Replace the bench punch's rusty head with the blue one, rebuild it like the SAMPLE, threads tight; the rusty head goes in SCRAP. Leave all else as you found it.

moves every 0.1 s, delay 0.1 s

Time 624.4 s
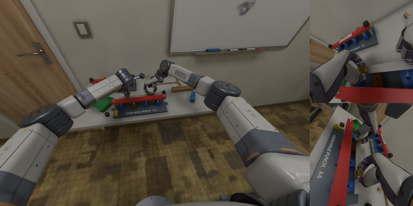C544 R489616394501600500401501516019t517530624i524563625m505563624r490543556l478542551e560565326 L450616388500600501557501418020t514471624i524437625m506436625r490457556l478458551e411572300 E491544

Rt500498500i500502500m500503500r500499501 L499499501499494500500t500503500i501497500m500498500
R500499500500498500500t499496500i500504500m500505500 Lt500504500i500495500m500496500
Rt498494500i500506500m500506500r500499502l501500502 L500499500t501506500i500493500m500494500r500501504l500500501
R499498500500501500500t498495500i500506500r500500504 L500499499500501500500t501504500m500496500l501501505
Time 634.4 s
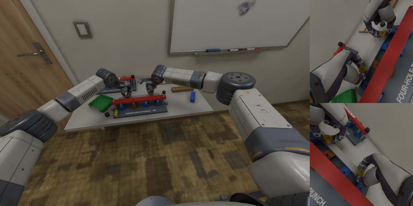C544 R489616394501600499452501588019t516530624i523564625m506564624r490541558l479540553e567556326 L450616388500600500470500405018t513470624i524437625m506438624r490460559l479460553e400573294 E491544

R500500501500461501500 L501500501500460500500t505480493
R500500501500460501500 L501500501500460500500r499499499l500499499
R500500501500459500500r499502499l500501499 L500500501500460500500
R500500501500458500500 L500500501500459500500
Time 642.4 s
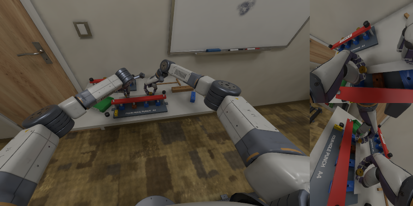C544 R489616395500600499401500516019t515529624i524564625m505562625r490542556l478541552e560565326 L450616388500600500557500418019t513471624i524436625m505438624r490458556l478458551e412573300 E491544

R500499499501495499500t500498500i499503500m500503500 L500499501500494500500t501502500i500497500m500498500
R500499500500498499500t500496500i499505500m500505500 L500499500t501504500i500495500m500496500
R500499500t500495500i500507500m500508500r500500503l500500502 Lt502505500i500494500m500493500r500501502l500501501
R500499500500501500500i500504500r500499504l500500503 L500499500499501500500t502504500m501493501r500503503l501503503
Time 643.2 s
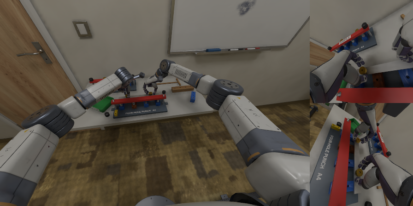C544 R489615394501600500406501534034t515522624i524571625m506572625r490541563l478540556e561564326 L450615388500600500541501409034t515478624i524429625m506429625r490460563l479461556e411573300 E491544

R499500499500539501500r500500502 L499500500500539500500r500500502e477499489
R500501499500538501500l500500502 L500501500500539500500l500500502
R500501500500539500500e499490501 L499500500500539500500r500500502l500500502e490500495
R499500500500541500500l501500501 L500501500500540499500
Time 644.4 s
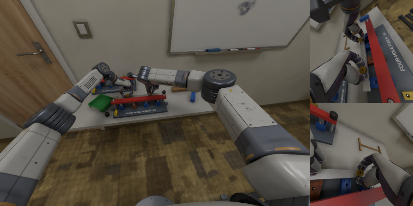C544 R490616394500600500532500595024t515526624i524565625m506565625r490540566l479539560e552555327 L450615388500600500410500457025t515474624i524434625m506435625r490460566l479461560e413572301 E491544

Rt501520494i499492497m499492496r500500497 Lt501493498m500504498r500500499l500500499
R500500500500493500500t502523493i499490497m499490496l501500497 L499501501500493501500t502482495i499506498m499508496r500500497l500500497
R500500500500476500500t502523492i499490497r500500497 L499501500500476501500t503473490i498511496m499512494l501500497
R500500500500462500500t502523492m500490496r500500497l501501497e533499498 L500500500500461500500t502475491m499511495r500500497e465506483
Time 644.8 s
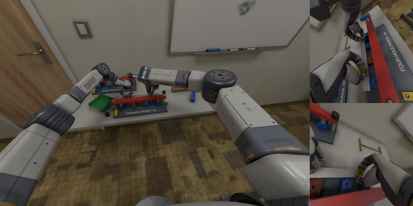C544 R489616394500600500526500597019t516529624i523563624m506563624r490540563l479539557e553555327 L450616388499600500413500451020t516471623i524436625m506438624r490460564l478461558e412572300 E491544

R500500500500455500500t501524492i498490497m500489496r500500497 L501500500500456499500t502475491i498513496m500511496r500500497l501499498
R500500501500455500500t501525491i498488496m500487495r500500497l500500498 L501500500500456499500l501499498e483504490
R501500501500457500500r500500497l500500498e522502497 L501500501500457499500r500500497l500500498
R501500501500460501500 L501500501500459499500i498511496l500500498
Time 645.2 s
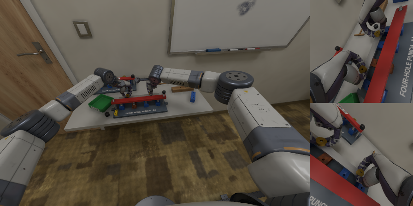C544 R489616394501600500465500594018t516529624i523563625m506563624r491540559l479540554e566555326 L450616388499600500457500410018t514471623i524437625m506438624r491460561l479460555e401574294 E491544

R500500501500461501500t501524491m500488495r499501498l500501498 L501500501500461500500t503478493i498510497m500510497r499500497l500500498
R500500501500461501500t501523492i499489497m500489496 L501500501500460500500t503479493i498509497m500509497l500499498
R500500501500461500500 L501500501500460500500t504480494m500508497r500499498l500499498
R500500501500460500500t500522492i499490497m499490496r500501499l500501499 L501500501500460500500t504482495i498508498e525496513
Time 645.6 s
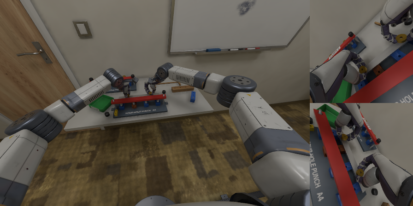C544 R489615394500600500421500561019t516529624i524563625m507563625r490541557l479541552e569559325 L450615388500600501511501401019t513471624i524437625m506438625r490460558l479460552e403575295 E491544

R500500501500458500500t500520493i498491497 L501500501499459500500t504483495i498507498m500507497r500499499l500499499
R500500501500462500500t500513497i499495499m500494498 L501500501499462500500t503489497i499504498m500504498
R500500501500476500500t500503500i500499500m501499500l500499500 L501500500499475500500t501497500i500501500m500501500
R500500500500490500500t500499500i500501500m501502500r500499501l500499501 Lt500501500i500499500m500499500r500501501l500501501
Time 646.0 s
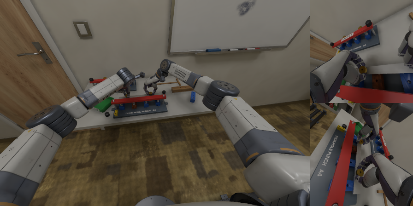C544 R489615394500600500401500513020t517528624i524563625m506563625r490542556l478541551e559565326 L450616388500600501560501420020t513472624i524437624m506437625r490459557l478458551e413574300 E491544

R500500500t499497500i500503500m500504500 L501500500499497500500t501503500i500497500m500497500
R500499500500499499500t499494500i500507500m500507500r500499501 L501499500t501506500i500493500m500492500
Rt498494500i500507500m500506500r500499504l500500502 Lt502506500i500492500m500491500r500500503l500500503
R500498500500506500500t499497500l501499505 L499498500500505500500t501503500i500496500r500501504l501501503
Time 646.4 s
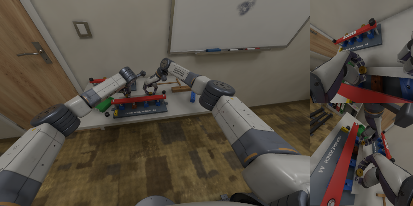C544 R489615394500600500400500508030t516523624i524568625m507569625r490540558l478540552e555565326 L450615388500600500564500423030t513476624i524431625m506431625r490460558l478459552e416574301 E491544

R500499500500521500500r500501505e527496499 L499499500500521500500m500498500l500501502
R501500500500535500500r500500504l500500502 L499500500500535500500t501499500m500501500r500499504l501502503
R500500499500540500500t499501500r500501503l500500502 L500500499500540500500r500499504e469500487
R499500499500540501500r500500502 L500500500500540500500l501501503
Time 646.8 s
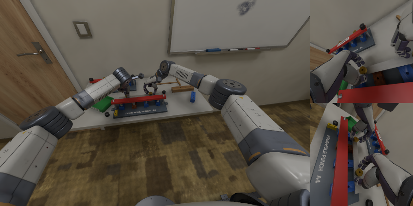C544 R490615395501600500408500540035t516522624i524572625m507571625r490540564l478540557e564563326 L450615388500600500535500406035t515478624i524429625m506428625r490460563l479461556e410574299 E491544

R499500499500539501500r500500502 L499500500500539500500
R500501499499539501500l500500501 L499501500500539500500r500500501
R500501500499540500500l500500501e494491501 L499501500500540499500l500499501e492502496
R499500501500542500500 L500501500500541499500
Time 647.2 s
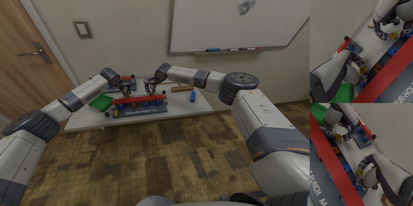C544 R490615394500600500443500582034t515522624i524572625m507571625r490540566l478540558e570556325 L450615388499600500480500402034t515478624i524429625m506429625r490460566l479462558e401574295 E491544

R499500501500543500500l501500501 L499501501500542500500
R499500500500542500500t500504500i499496500m499497500 L500502500500542500500t500498500i500502500m500503500
R500501500500543500500t500505500i499495500m499496500 L500501500500542500500t500496500i500503500m500504500
R500502500500542500500t500505500i500495500m500496500e463498503 L500501500500542500500i500503500m500504500
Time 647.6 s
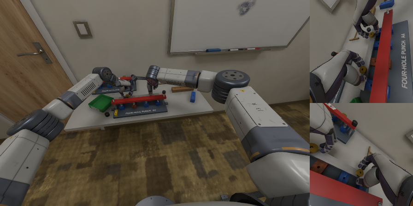C544 R489615394500600500499500600030t515524624i524570625m506570625r490540566l479539559e563555326 L450616388500600500429499429032t515477624i524430625m506430625r490460566l479461559e403575296 E491544

R500501500500529499500t500505500i500495500m500496500 L501500500501530500500t500497500i500503500m500504500
R500500500500513499500i500496500m500496500 L501500500t500497500i500503500m500504500
Rt501505498i500498499m500499499 Lt500502500i500503500
Rt501515495i499495498m500496498r500500497l500500498 Lt500502500i500503500
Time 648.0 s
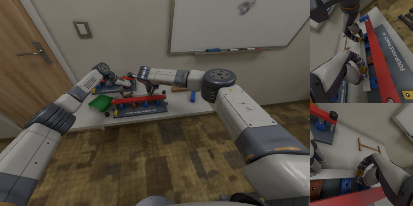C544 R489615394500600500532500595022t515527625i524564625m506565625r490540566l479539559e552554327 L450616388500600501410500457024t515474624i524434625m506435625r490460566l479461559e413572301 E491544

R500500500499499500500t502524491i498490496m500491495 L500500500500499500500t500493499i499501500m500503499
R500500501500486500500t502526490i498489496m499489495r500500497l500500497 L499500500500486500500t501484497i499504499m500506498r500500497l500500498
R501500501500468500500i498488497m499488496r500500497 L499501500500468500500t502477493i498508498m500510496e469507486
R501499501500457500500i499489497r500500497l501501498 L500500500500457500500t502479493i499509497r500500497l501500497
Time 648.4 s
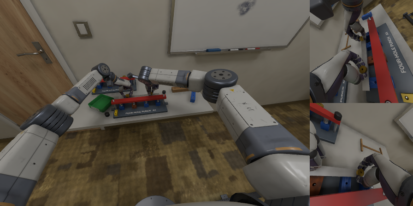C544 R489616394500600500520500598019t515530623i523563624m506564624r490540563l479540557e554554327 L450616388500600500416500445020t515471624i524435625m506437625r491460564l479461558e411573300 E491544

R501500501500455501500t502525491r500500497l501501498 L501500500500455500500t503478493i498512497m500511496r500500497e477505487
R501500501500456501500r500500497l500501498e528503496 L502500500500456499500t503475491i498514496m499513495l501499498
R501500501500458501500 L501500501500458499500r500500497l500500498
R500500501500459500500t500523492m500490496r500501497l500500498e512506497 L501500501500460499500t504477492i498511496m500511495l500500498
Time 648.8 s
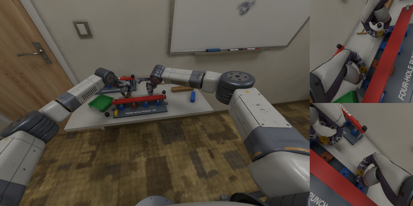C544 R489616394501600500459501591018t516530624i524563625m506564624r490540559l479541554e567556326 L450616388500600500463500407018t514471624i524437625m505438625r491460561l479460555e401575294 E491544

R500500501500460501500 L501500501500460500500t504480494i498509497m501509496r499500497l500500498
R500500501500460501500t500522492i498491497m500491496l500501498 L501500501500460500500t504482495i498507498m500507497l500499498
R500500501500460501500r499501499 L501500501500460500500t504484495m500506497r500499498l500499498
R500500501500459501500t500522493l500501499 L501500501499459500500t504485496i499506498m500506498
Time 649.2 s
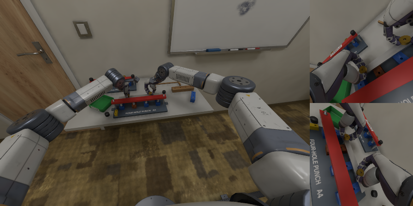C544 R489615394501600500417501556018t516530624i523563625m506564624r490541557l478541552e569560325 L450615388500600501518501402019t513471624i523436625m506438625r490460558l479460553e403574296 E491544

R500500502500458500500t500520493i499491497m500492497 L501500501499458500500t504488497i499505499m500505498r500499499l500499499
R500500501500469501500t500509498i500496499m500496499 L501500501500469500500t502494499i500502499m500502499
R499500501500484501500t500499500i500501500m500501500r501500500 L501500501500484500500t500501500i500499500m499500500r500501501l500500501
R499499501500494500500t499497500i500503500m500503500 Lt500502500i500497500m500498500r500501501
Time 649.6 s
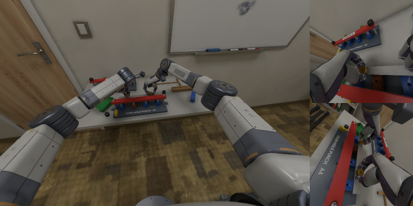C544 R490615394500600500401500511020t517529624i524564625m506564624r490542556l478542551e557565326 L450615388500600501562501421021t513472624i524436625m506437625r490459557l478459551e414575301 E491544

Rt499496500i500504500m500505500 L501499500499498500500t501504500i500495500m500496500
R500498500t498494500i500506500m500506500r500498502l501498502 Lt502506500i500494500m501492500r500500502l500500502
R500498500500501500500t498495500m500504501r499499506l500499503 L500498500499501501500t502504500m501491500r500500504
R501498500500513500500t499497500l500498505e520496499 L500499500499513501500m500495500r500501503l501502503e488496496
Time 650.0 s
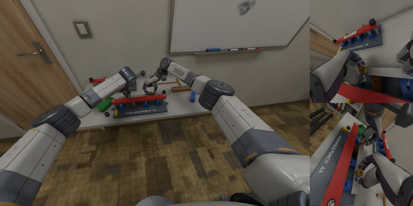C544 R489615394500600500400500508031t516524624i524569625m506570624r491540558l479541552e555565326 L450615388500600501564501423032t514478624i524430625m506431625r490460559l478459553e416574301 E491544

R500500500500529500500r500500503l500499503 L500500500499529500500t501500500m500499500r500499504l501502503
R501500499500539500500r500500502 L498500499500539500500r500499504l501501503
R499500499500540501500m501500500r500500502l500500502 L499500499500540500500l500500502
R499500500500539501500r500500502e518479497 L499500500500539499500l500500502
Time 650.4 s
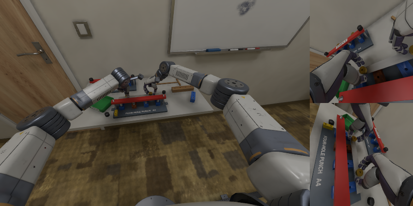C544 R490615394501600500412501547034t515522624i524571625m506571625r490540563l478540556e565562326 L450615388499600500528500404035t515478624i524429625m506428625r491460564l479461557e408574298 E491544

R499501500500538501500r500500502 L500501500500539499500r500500501
R500500500500539500500r500500502l501500502e499490501 L500501500500539499500l500500502e489502494
R500501500500541500500r500500502 L500501500500540500500
R499501500500542500500 L499501501500541500500
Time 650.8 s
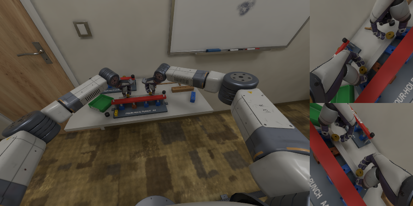C544 R490615394500600500449500586034t515522624i524571625m507571625r490540565l479539559e569556325 L450615388500600500473500404035t515478624i524429625m506428625r491460565l479461559e401575294 E491544

R499500501500543500500 L499501501500542500500
R500500501500543500500t500505500i500496500m500495500 L499501500500543500500t500495500i500504500m500505500
R500501500500543500500e466497503 L501501500500543500500
R500502500500536500500m500495500 L501501500500536500500t500495500m500505500
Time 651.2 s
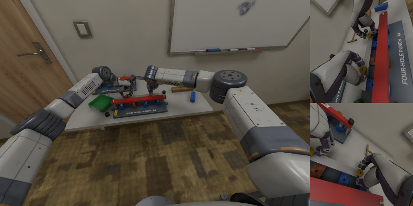C544 R490615394500600500506500600030t515524624i524569625m507568625r490540566l479539559e561555326 L450615388499600500424499435030t515476624i524431625m506431625r491460565l479461560e405575296 E491544

R500500500500521500500t500504500i500496500m500496500 L501500500501521500500t500496500i500504500m500505500
Rt500504500 L500500500501507500500t500501500
R500500499t500499500i500499500m500499500 Lt500498499i500499500m500500499
Rt500508498i500498499m499495498r500500499l500500499 L500500500t501488497i499502499m500503498r500500499l500500499
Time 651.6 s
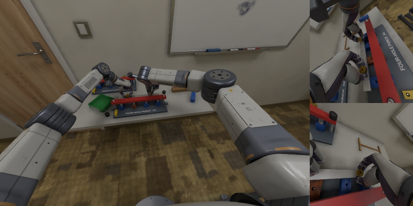C544 R489615394500600500532500595023t515527625i524565625m507565626r490540566l479539559e552555327 L450616388500600501410500457024t515474625i524435625m506436625r491460565l479461560e413572301 E491544

Rt501519494i499493498m499490496r500500497l500500497 Lt502478494i499507498m500508497r500500497l501500497
Rt503527490i498489496m499486494 Lt502472490i499512497m499511496
Rr500500497l501500497 Lm499511495r499500497l501499497
R500500500t503525491i498488497m500485494r500500497 Lt502473490i498512496m500513495r499500497l501500497
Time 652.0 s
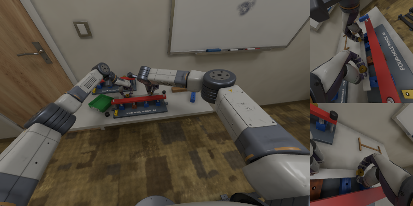C544 R489616394500600500532500595019t515530624i523564624m506564625r490540563l479540557e552555327 L450616388500600500410500457019t516470624i524436625m506437624r491460563l479461557e413572301 E491544

Rr500500497l501501498 Lm500511496l500500498
Rr500500497l500500498 Lr500499497l500500498
Rt502523492i499490497m499486495r500500497l500500498 Lt502475491m500510496l500500498
Rt502520493i499492497m499489495l500500498 L501500500500499500500t501477492i498510497m500508496r500499497l500499498
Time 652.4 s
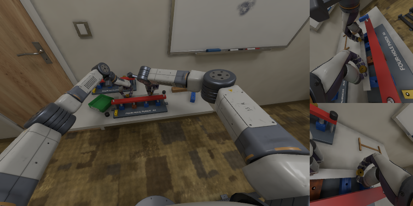C544 R489616394500600500532500595019t515530624i523563625m507564625r490540560l479540554e552555327 L450616388500600500410500457019t516471624i524436625m505438624r490459559l479461554e413572301 E491544

R500500500500486500500t501518495i499493498m499490496r500501498l500501498 L501500500500486500500t501478493i499509498m500508497l500499498
R500500500499468500500t501516495i499494498 L501500500500468500500t501479493m500507497r500499498e469508485
R500500500499457500500t501515495i499495498m500491496r499501499l500501499 L501500500500457500500t502480493i498508497l500499499
R500501500500454500500r499501499l500501499e533502496 L501500500500454500500t502481494i498507497r500499499l500499499e476505486
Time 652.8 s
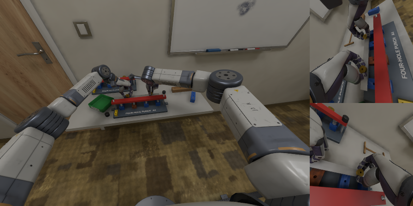C544 R489616394500600499504501600019t516529624i524563625m505564625r491541558l479541552e558555327 L450616388499600500426499433019t515471624i524436625m506438624r490458557l478460552e407574298 E491544

R500500500500455501500t500516495i499494498 L501500500500455499500t502484495i498506498m500506498r500499499l500499499
R500500500500457501500t501522493i499491498m500488495r500501499e519501497 L501500500501457499500t503481494i499508498m500507497
R500500500500460500500t501525491i498489497m500486494r500502499 L501500501500460500500t504477492i498510497m500509496
R500500500501461500500t501526491m500485494 L501499501500460500500
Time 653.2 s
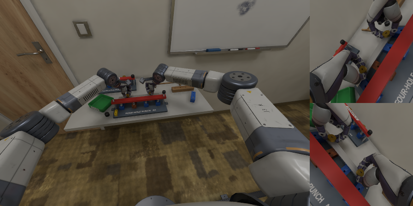C544 R489615394500600499445501583019t516530624i524563625m505564625r490542556l478542551e568555325 L450615388500600501478501402019t514471624i524436625m506437624r490457556l478458551e400575294 E491544

R500500501500461500500t501525491 L501500501500460500500
R500500501500460500500t501523492i499491497m500487495 L501500501500460500500t505477492
R500500500500459500500t500521493i499492497m500488495 L501500501500460500500
R500500500500459500500t499517495i499494498m500491496 L501500501500459500500t504480494i499508498m500508497e533494515
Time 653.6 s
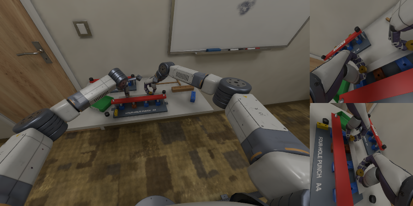C544 R489615394501600500409501542018t516529624i524562625m506563625r490543556l478542551e567561326 L450615388500600501533500406019t514471624i523436625m506438624r490457556l478458551e406575297 E491544

R500500500500471501500t500507498i499498499m500496498 L501499501500470501500t502491498i500503499m500503499
R500500500500485500500t500499500i500501500m500501500 L500499501499485501500t500501500i500499500m500499500
R500500500t500498500i500503500m500503500 L500499501499495500500t501503500i500497500m500497500
R500499500500498499500t499496500i500504500m500504500 Lt501504500i500495500m500496500
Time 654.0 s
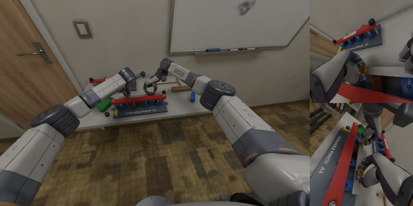C544 R489615394500600500400500509022t517527624i524564625m505564625r490543556l478542551e556565326 L450615388500600501563501422022t512473624i524435625m506436625r490457556l478458551e415574301 E491544

R500499500t499494500i500507501m500507500r500498503l500499503 L500498500t502505500i500493500m500493500r500500503l500501503
R500498500500501500500i500505501r500497504 L500498500499502500500i500496500r500501504
R500499500500515500500t499498500m501503500r500498506l501498506 L500499500500515500500r500502507l501502506
R501499500500531500500i500501500e538494497 L499500500500531500500
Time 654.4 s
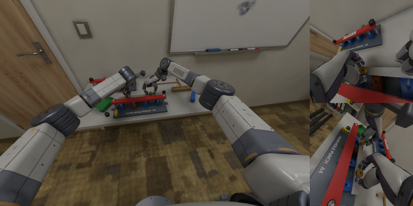C544 R489615394500600500401500510034t515522624i524570626m506571625r490541559l478541554e555564326 L450615388500600500562500421034t514478624i524429625m506429625r490458559l478460554e416573301 E491544

R501500500500540500500l500500503 L499500499500539500500r499499503l500500503
R500499499501540500500r500500502l500500502 L500499499500540500500r500500502l500500502
R499501499500539500500r500500502l500500502 L500501499500539500500i500499500r500500502
R499501500500539501500r500500502 L499501500500538500500r500501502
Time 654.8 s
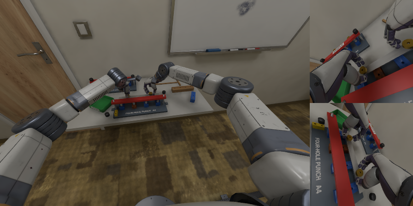C544 R489615394501600500420501560034t515522624i524571625m506571625r490540564l478540558e568561325 L450615388500600500513500401034t514478624i524429625m506429625r490459564l478461558e406575297 E491544

R499501500500539501500r500500502e498490501 L499501501500538500500l501500501e491501495
R500500500500541500500 L499501500500541500500r500501501
R500501500500542500500 L500501500500542500500
R499501501500543500500 L499501500500542500500
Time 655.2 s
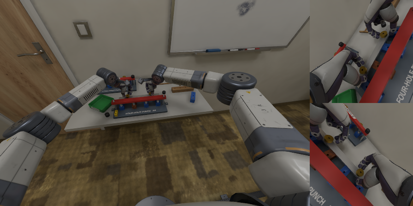C544 R489616394500600500470500596034t515522624i524571625m506571625r490540566l478540559e566555326 L450616388499600500452499412035t514478624i524428625m506429625r490460566l479461559e402576294 E491544

R500500501500543500500t500505500i500495500m500495500 L500501501500542500500t501495500i500509500m501504500
R500501501500543500500e464497503 L500501500500543500500
R500501500500535500500i500494500m500495500 L501500500500536500500i500504500
R500500500500520500500t500504500i500496500m500496500 L501500500501520500500t500496500i500499500m500504500
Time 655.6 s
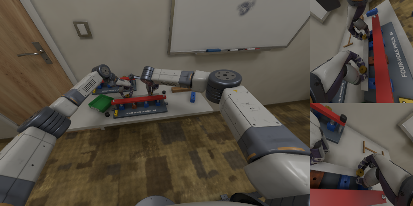C544 R489616394500600500522500598026t515526624i524567626m506567625r490540566l478540559e557555327 L450616388500600500415500448026t515474624i524435625m507432625r490460566l479461559e409574298 E491544

Rt500504500 Lt500501500
Rt500504499i500497499m500498499 Lt499500500m500499500
Rt501514496i499492498m499493497r500500498l501500498 Lt500490498i499505499m499502499r500500499l500500499
R500501500500491500500t502523492i498487496m499489495r500500497 L500501500499492500500t501480494i498510497m499507497r500500497l500500497
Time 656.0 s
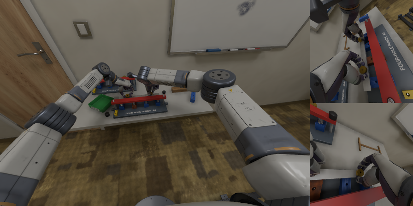C544 R489616394500600500532500595021t515529624i524564625m506565625r490540565l479540559e552555327 L450616388499600501410500457024t515473624i524435625m506434624r490460566l479461559e413572301 E491544

R500500500500474500500t503525491i498487496m499488495r500500497l501500497 L500500500499475500500t503472490i498514496m499512496e474506487
R500500500500460500500t503526490i498486495m500487495r500500497 L500500500500460500500r500500497l501500497
R500499500500455500500t502525491r500500497l500500498 L501500500501455500500i498513496r500500497e472509484
R500499500500455500500t501523492i497487496m500489496r500500497l500500498 L501500500501454499500t503476492l501499498
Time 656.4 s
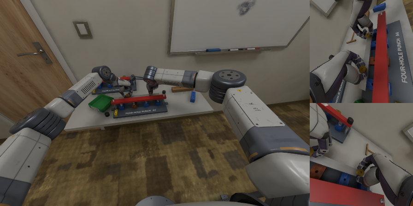C544 R489616394500600500494500600018t516530624i525562625m505563625r490540562l479540556e560555327 L450615388499600500432499426019t515470624i524436625m505437624r490460562l479461556e405574297 E491544

R500500500500457500500t501521493i497489496m500490496r500500497l500500498e521500497 L501500501500456499500t504474491i498513496r500500497l500500498
R500500500500459501500t501518494i498490497m500491497r500501497l500501498 L501500501500459500500l500500498
R500499501500460500500t501514496i499492498m501493498l500501498 L501500501500460500500t505476491i498512496r500499497l500500498
R500500501500461500500t500513497i499493498m501494498r500501498l500501498 L501500501500461500500t505477492i498511497m500508497l500499498
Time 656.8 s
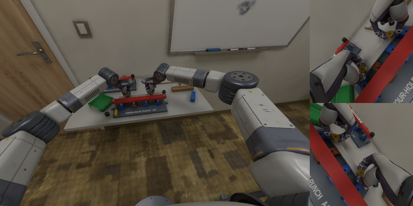C544 R489615394500600500438500579018t515530624i524562625m505564625r490541558l479540553e569555325 L450615388500600500486500401018t513470624i524437625m505437624r490460559l479460553e401575294 E491544

R500500501500461500500t500511497i498494498m501495498r500501498l500501498 L501500501500461500500t505479493i498510497m500507497
R500500500500459500500t500509498i498496499m500496499 L501500501500459500500t505480494i498509497m500506498r500499499l500499499e527496513
R500500500500458500500t499507498m500497499r499501499 L500500501500457500500t506482494l500499499
R500500500500465500500t499504499i500498499m500498499r500501500 L500500501500465500500t503490498i499505499m500503499
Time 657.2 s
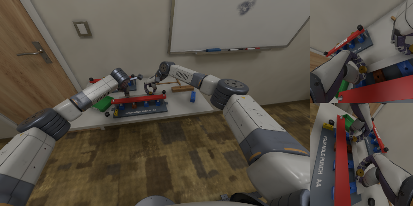C544 R489615394500600500406501534020t516528624i524563626m506564626r490542556l478542551e565563326 L450615388500600501541501409019t513471624i524437625m505437624r490459557l478459552e408576298 E491544

R500501500500480500500t500501500i500499500m500499500r500500501 L500500501499480501500t500499500i500501500m500501500r500501500l500501500
R500500500500492500500t500498500i500502500m500502500l500500501 L500500501499492501500t500501500i500498500m500498500l500501501
R500499500500497500500t500497500i500504500m500504500r500499500 L501499500499497500500t501503500i500496500m500496500
R500499500t499494500i500508500m500508500r500499502l500499501 Lt502505500i500492500m500493500r500500502l500500502
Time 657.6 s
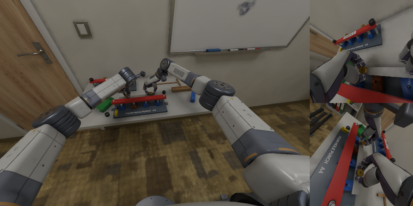C544 R489616394500600499400500509023t516526625i524565626m506565626r490542557l478542552e555565326 L450615388500600501563501423023t512473624i524436625m505436624r491460557l478460552e416575301 E491544

R500498500t499495500i500507500r500499504l500500503 L500498500t502505500m501492500r500500502l501501504
R501498501501509499500t499498500i500504500m500504500l501498505 L499499500500508501500m501496501r500500505l501501502
R501499501501525499500l500499503e533494498 L500499500500525501500t501501500l501502503
R501500500500537500500r500500502 L499500500500537500500l501501503
